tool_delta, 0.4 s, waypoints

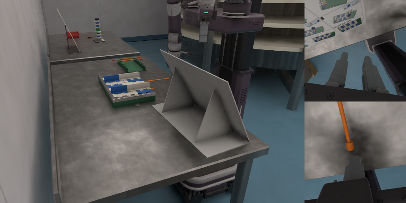R 123 482 1297, 0 100 1, -38 0 93, 0. L 215 209 1032, 0 100 1, 13 -1 99, 30. Base. Camera 520, 0 44 90, 100 0 0

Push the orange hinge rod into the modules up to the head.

R528499500501500500500 L500500500 B499500501
